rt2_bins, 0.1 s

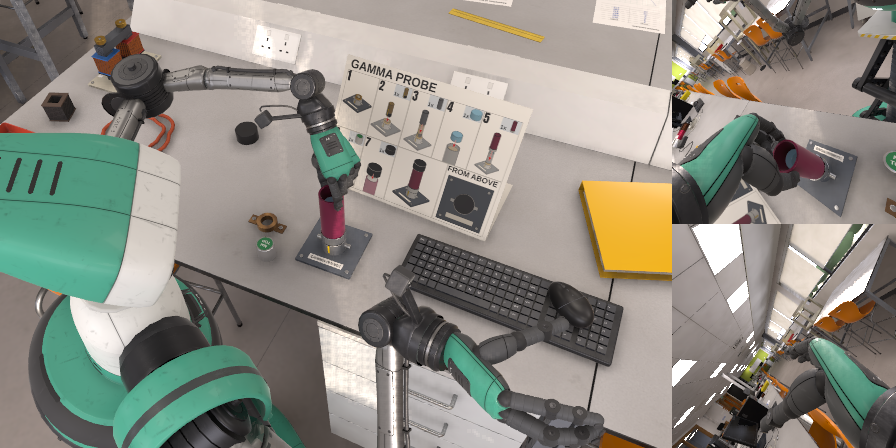R 392 -455 437, 83 -54 17, -56 -82 10, 96, tips 15 -12 123, 21 106 124, 4 106 125, -13 107 122, -28 104 102. L 447 106 175, 0 -2 -100, 13 99 -2, 29, tips 15 -16 124, 17 -75 126, 7 -45 63, -10 -43 56, -22 -42 51. Base. Camera 52 -539 1019, 33 53 -78, 83 -56 -4

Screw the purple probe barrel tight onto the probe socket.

0 128 128 128 128 128 128 0 128 128 128 128 128 128 128 128 128 128 128 128 128 128 128 128 128 128 128 128 115 218 128 128 128 128 128 128 128 128 128 128 128 128 128 128 128 128 128 128
